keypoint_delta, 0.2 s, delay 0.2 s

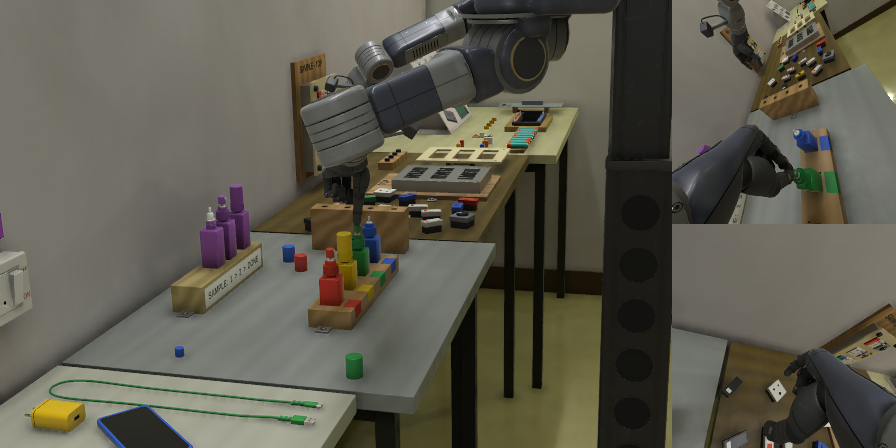R -18 405 2116, -1 100 0, -69 0 72, 47, tips 15 4 124, 15 89 125, 6 43 74, -10 40 66, -22 39 60. L 19 438 1674, 0 100 0, 14 0 -99, 0, tips 15 -40 124, 18 -50 125, 6 -43 72, -10 -40 64, -21 -39 58. Base. Camera 576, -1 26 97, 100 4 0

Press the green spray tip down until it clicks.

R499500500498501503504501497t500501500i500500500m500500500r500500500l500500500 L499515500502499499502499499t503478490i504522489m500500496r500500497l501500497 B500500500
